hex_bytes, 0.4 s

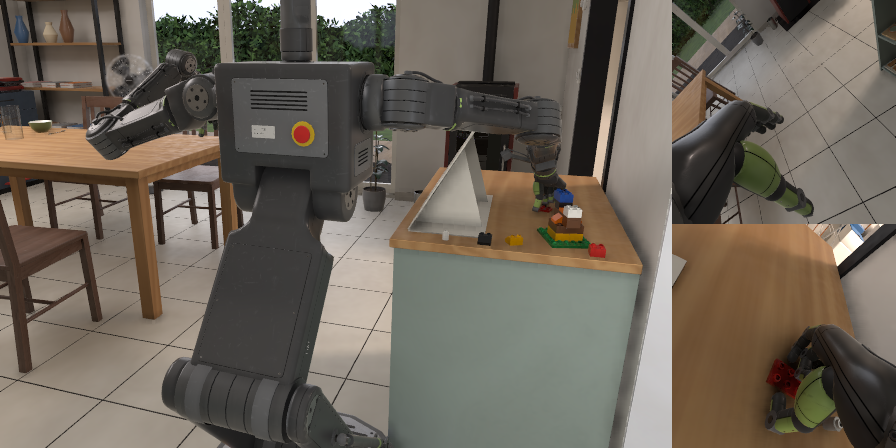R 594 459 1521, 0 100 -1, 62 1 79, 27, tips 16 18 106, 16 76 108, 6 44 75, -10 40 66, -21 39 60. L -368 238 1633, 0 100 0, -35 0 -94, 96, tips 15 12 123, 21 -106 124, 4 -106 125, -13 -107 122, -28 -104 102. Base. Camera 1265, 0 31 95, 100 0 0

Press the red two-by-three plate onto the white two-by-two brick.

801809813800800800C188018357FF8017C47F88008008008008008008008008007FC803801800800800000800800800800800800800800800800800800800800800800800800
